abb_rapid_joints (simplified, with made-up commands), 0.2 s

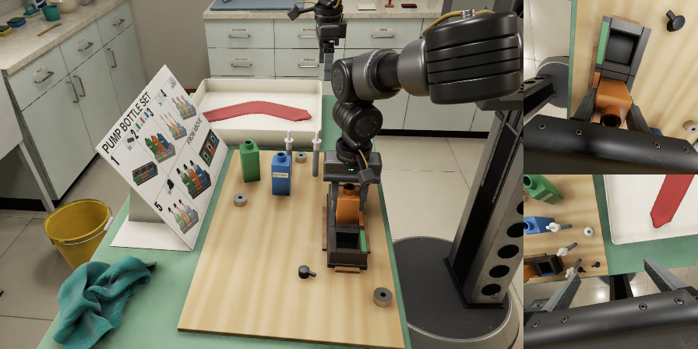R joints 139 -5 -134 108 -31 34 -159, 456 -28 258, 0 0 -100, 0 -100 0, 110. L joints 108 46 -126 122 -65 -1 66, 433 324 90, 0 0 -100, 100 -10 0, 45. Torso joints 743. Camera 577 1007 668, 4 -81 -59, -100 -3 -4
T_ROB_R: MoveAbsJ [139.0,-4.8,-133.9,108.2,-31.1,34.0,-158.5], v10, fine, tool0;
T_ROB_R: g_MoveTo 110.0;
T_ROB_L: MoveAbsJ [107.7,46.0,-125.6,122.2,-64.5,-1.0,66.4], v10, fine, tool0;
T_ROB_L: g_MoveTo 44.7;
Set_torso [743.1];

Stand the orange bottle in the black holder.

T_ROB_L: MoveAbsJ [107.7,46.0,-125.6,122.2,-64.5,-1.1,66.4], v10, fine, tool0;
T_ROB_L: g_MoveTo 54.7;
